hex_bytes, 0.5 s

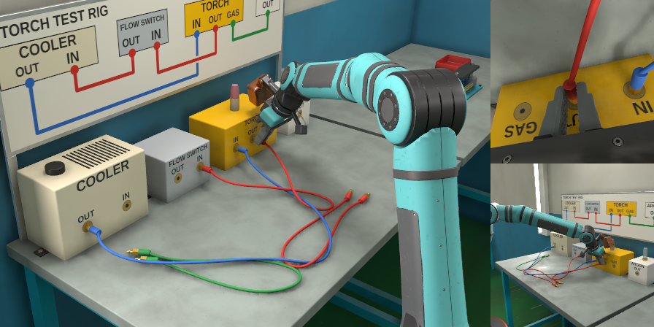R 58 686 1497, -40 86 31, -61 0 -79, 13. Camera 750, 1 45 89, 100 -2 0

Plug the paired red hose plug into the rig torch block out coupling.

7D180A8237FE8007FDFFF
